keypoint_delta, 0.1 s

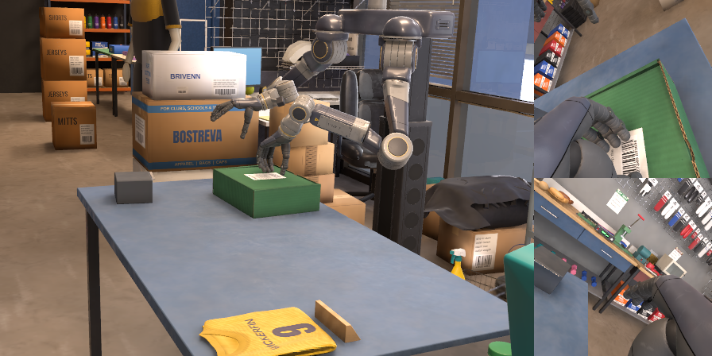R -119 383 2326, -51 86 -8, -84 -51 -17, 96, tips 15 -12 123, 21 106 124, 4 106 125, -12 107 121, -28 104 102. L 46 482 2131, 1 100 -1, 70 -1 -72, 37, tips 15 -21 125, 21 -73 125, 4 -73 125, -13 -73 122, -27 -75 109. Base. Camera 1385, 1 23 97, 100 -3 0

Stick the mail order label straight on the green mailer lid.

R500500500t500500500i500500500m500499500r500500500l500500500 L500502500504501497498501503t500500500i500501500m500500500r500500500l500500500
